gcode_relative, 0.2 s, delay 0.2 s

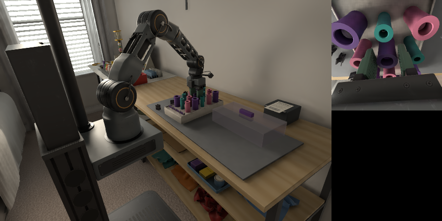R 543 79 101, 0 -1 -100, 3 -100 1, 42. Base. Camera -175 -673 510, 50 75 -43, 81 -59 -8

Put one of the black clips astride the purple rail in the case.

G91 G1 X0.0 Y0.1 Z14.7
